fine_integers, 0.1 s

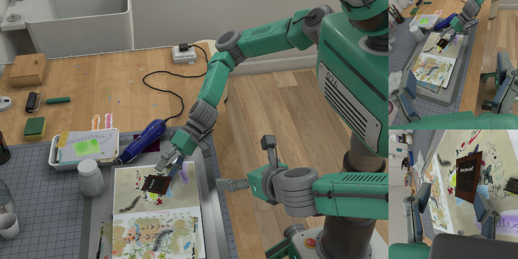R 578 -182 813, 73 44 -53, -46 -27 -85, 70. L 452 152 1092, 16 -84 -51, -98 -20 2, 116. Base. Camera 734 840 1851, -19 -74 -65, -96 29 -5
57783,-18157,81257,-19055,10797,-5945,6983,45159,15159,109249,17814,-14320,9930,11600,0,0,0

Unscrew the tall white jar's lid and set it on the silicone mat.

57660,-18199,81228,-19055,10793,-5964,6987,45179,15160,109241,17813,-14327,9940,11600,1,0,0
